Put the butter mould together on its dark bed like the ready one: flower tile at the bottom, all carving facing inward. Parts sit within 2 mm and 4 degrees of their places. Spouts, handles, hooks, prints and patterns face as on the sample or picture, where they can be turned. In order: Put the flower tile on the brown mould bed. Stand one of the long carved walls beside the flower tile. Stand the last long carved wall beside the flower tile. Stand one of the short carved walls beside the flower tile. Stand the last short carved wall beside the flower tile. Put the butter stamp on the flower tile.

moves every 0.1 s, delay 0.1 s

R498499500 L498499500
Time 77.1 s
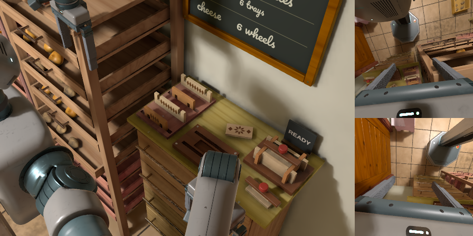C547 R517720361500600500433500574128e490662281 L426680482500600500433500575128e356608531

B499500503
B498498512
B496496525
B494494538
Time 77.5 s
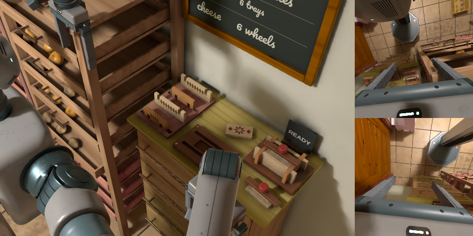C547 R518720364500600500431500573128e491662282 L424680482500600500432500573128e355608530

B492493549
B490492559
B489491567
B488489574
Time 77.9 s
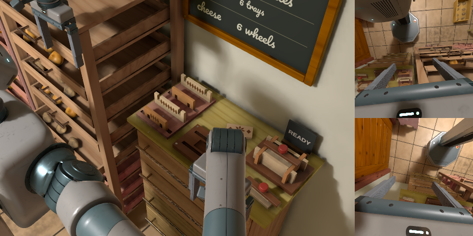C547 R522720379500600500422500562128e506662294 L412680483500600500422500562128e338608521

L498500500 B488488579
B487488581
B487488581
B487488579
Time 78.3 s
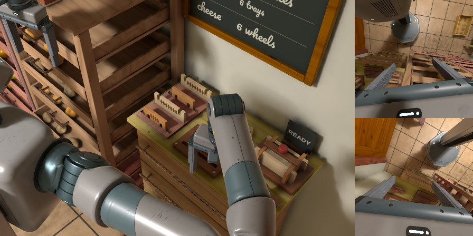C547 R523720404500600500410500543128e526662317 L393680481500600500410500543128e312608502

B488489576
B489490570
B490491561
B492493551
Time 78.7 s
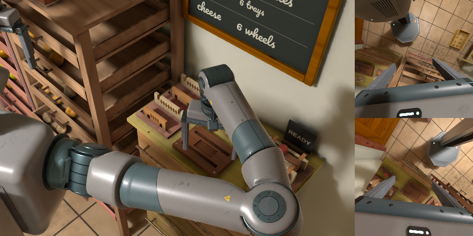C547 R519720427500600500403500523128e541662343 L375680474500600500403500523128e292608478

B493495541
B495496529
B497497516
hold
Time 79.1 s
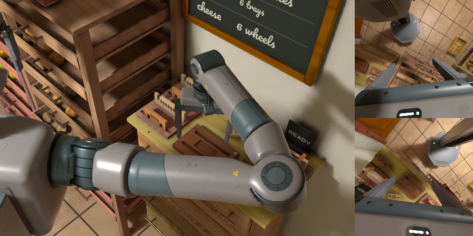C547 R515720438500600500401500512128e547662360 L367680470500600500401500513128e283608462

hold
hold
hold
hold
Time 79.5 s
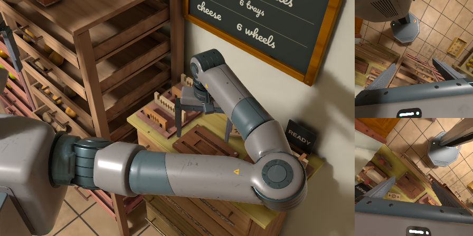C547 R515720439500600500401500512128e547662361 L367680470500600500401500512128e283608461

hold
hold
hold
R503505505500502500500
R508511512500506500496
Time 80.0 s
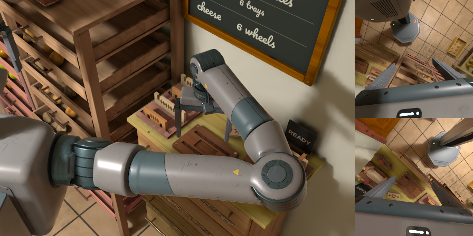C547 R515720439500600500401500512128e547662361 L367680470500600500401500512128e283608461

R515520522500518500500
R520525529500531500500
R522527531500544499500
R521527530500551499496
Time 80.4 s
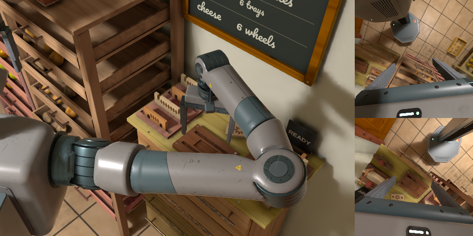C547 R519725445499600500404499528124e549665366 L367680470500600500401500512128e283608461

R520525528500555499500
R519523526501557499500
R518523526501558499500
R518522526501558499500
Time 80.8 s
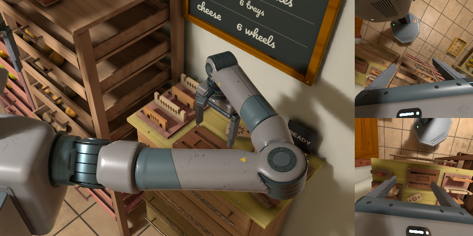C547 R527734455499600499436500577120e552671374 L367680470500600500401500512128e283608461

R518523526500558499500
R519523526500558499497
R518523526500558499500
R518523526501557499500
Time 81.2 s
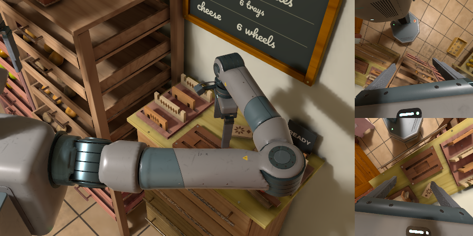C547 R533742463500600500497500600117e554680381 L367680470500600500401500512128e283608461

R518523526501557499500
R518523525500557499500
R518523525500558499500
R518523526500558499500
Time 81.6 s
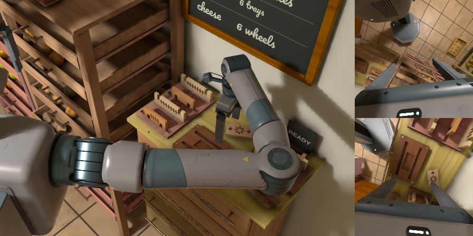C547 R540750472500600500558500582117e555692389 L367680470500600500401500512128e283608461

R518523526500558499500
R518524526500557499500
R519527527500554499500
R520529529500549499500
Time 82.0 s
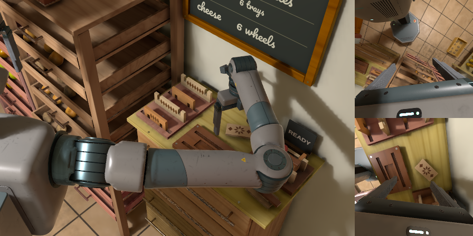C547 R546758481499600499596501529117e554703397 L367680470500600500401500512128e283608461

R519529527501536499500
R516526523501523498500
R511520515501511498500
R506514509
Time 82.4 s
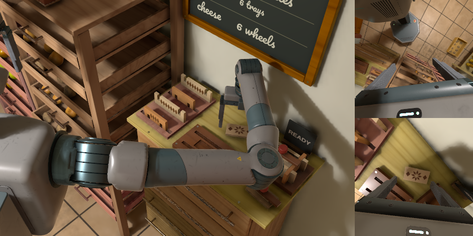C547 R553768490499600500599501483117e551712406 L367680470500600500401500512128e283608461

R502508504
hold
R500500499500500500500
hold
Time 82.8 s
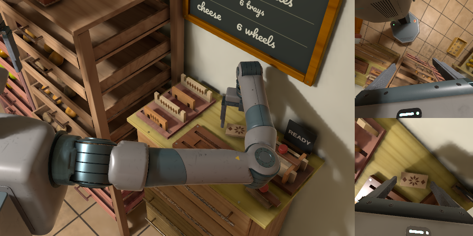C547 R555772492500600500598500479117e550715408 L367680470500600500401500512128e283608461

R499498499
hold
R498501499
R499507498
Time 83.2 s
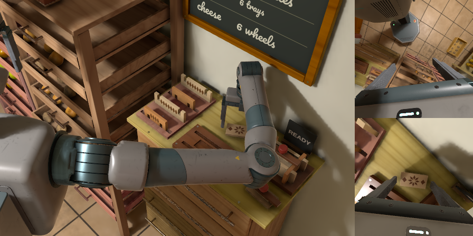C547 R555772492500600500598500479117e550715408 L367680470500600500401500512128e283608461

R499511498
R499512498
R499508499
hold
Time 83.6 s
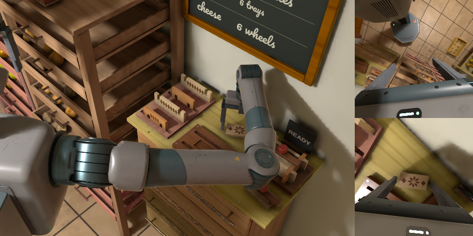C547 R555775492500600500598500479117e550716408 L367680470500600500401500512128e283608461

hold
hold
R499499499500500500460
R499499499500500500460
R499499499500500500460
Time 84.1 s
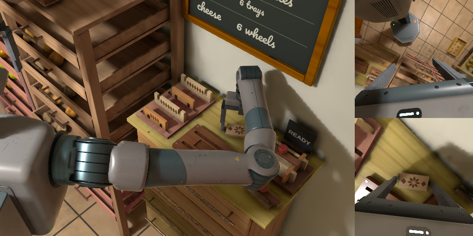C547 R555776492500600500598500479106e550716408 L367680470500600500401500512128e283608461

R498499499500500500490
R498499499500500500490
R498499499500500499490
R499499499
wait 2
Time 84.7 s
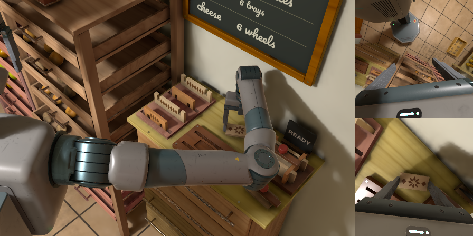C547 R555776492500600500598500479097e550716408 L367680470500600500401500512128e283608461

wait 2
R498491498500501500500
R495482496500502500500
R486474491500507500500
R477472484500512500500
R469475478500517500500
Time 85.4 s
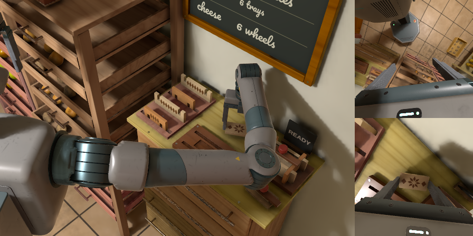C547 R553772492500600500597500477097e550714407 L368680470500600500401500512128e283608461

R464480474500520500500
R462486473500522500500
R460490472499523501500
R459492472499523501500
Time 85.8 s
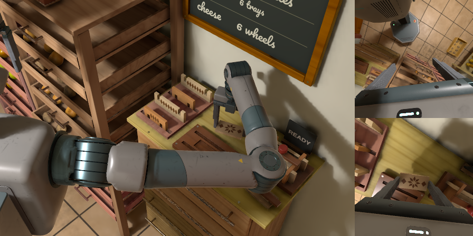C547 R543766484501600500590499457097e552709400 L367680470500600500401500512128e283608461

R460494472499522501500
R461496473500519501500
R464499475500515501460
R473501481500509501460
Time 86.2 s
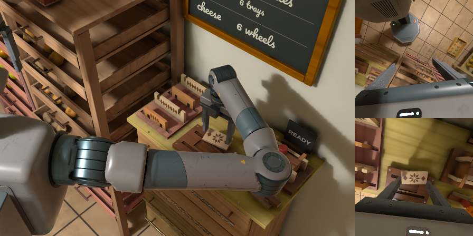C547 R530764476500600500577499436087e554704395 L367680470500600500401500512128e283608461

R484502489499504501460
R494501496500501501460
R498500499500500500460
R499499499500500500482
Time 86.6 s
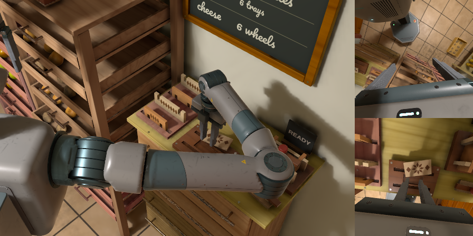C547 R523765471500600499572500430018e554701393 L367680470500600500401500512128e283608461

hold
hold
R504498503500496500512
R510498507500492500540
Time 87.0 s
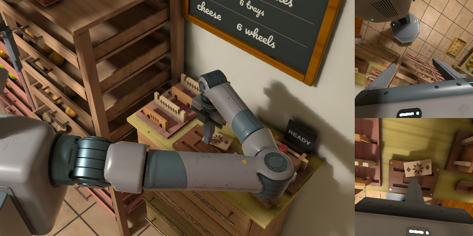C547 R523765471500600499572500430000e554701392 L367680470500600500401500512128e283608461

R515498510501487500540
R518498512501484500540
R518500512501483499540
R517503511501485499539
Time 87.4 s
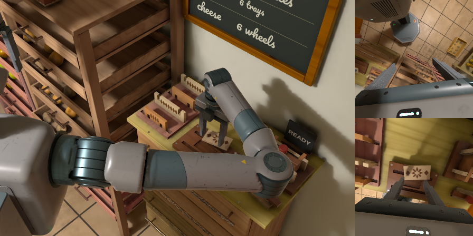C547 R528764474499600500579500439079e554702394 L367680470500600500401500512128e283608461

R512506508500490499500
R507506505
R503504502
hold
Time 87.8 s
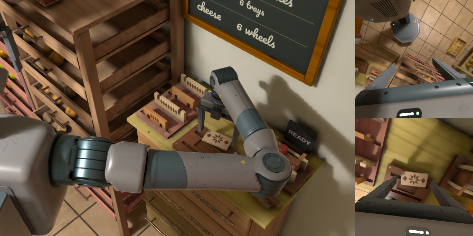C547 R533766477500600500587500451118e553705395 L367680470500600500401500512128e283608461

hold
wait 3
R498498498
hold
R498497498
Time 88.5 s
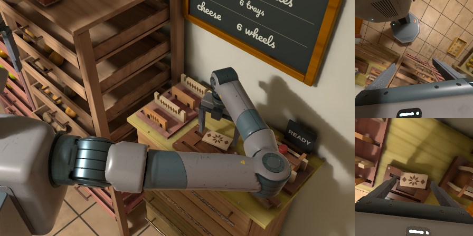C547 R533767478500600500587500451118e553705396 L367680470500600500401500512128e283608461

hold
hold
hold
R499505499
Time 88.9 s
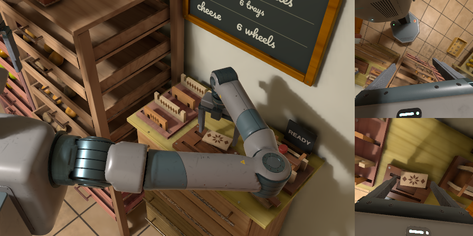C547 R533766477500600500587500451118e553705395 L367680470500600500401500512128e283608461

R499511500
R499515500
R499513500
hold
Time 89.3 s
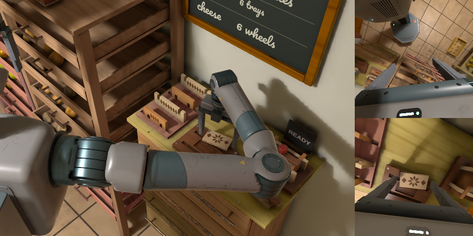C547 R533770478500600500587500451118e553706395 L367680470500600500401500512128e283608461

R499502499501499500500
hold
R499499498501500500460
R498499499500500500460
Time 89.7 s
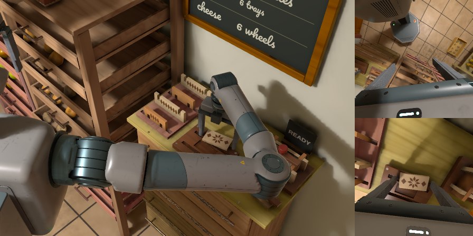C547 R533771478500600500587500451118e553706395 L367680470500600500401500512128e283608461

R499499499500500500460
R499499499500500500490
R499499499500500500490
R499499499500500500490
hold
